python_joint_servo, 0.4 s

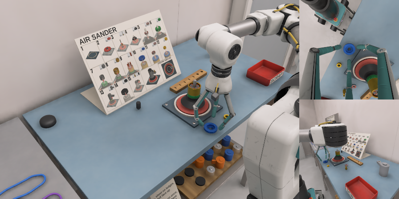R joints 96 52 -87 136 -87 93 -96, 317 -132 39, 0 0 -100, 100 1 0, 60, tips 0 -37 200, 32 18 200, -31 18 199. Torso joints 282. Base. Camera -90 494 705, 60 -51 -62, -65 -76 -1
arm.servo_j([1.677, 0.904, -1.511, 2.370, -1.520, 1.618, -1.682])
arm.gripper.move(0.060)
arm.move_thumb(0.000, -0.037, 0.200)
arm.move_index(0.032, 0.018, 0.200)
arm.move_middle(-0.031, 0.018, 0.199)
torso.move(0.282)
base.move(0.000, 0.000, 0.000)

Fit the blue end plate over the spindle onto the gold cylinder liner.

arm.servo_j([1.666, 0.903, -1.519, 2.369, -1.537, 1.611, -1.682])
arm.move_middle(-0.032, 0.018, 0.199)
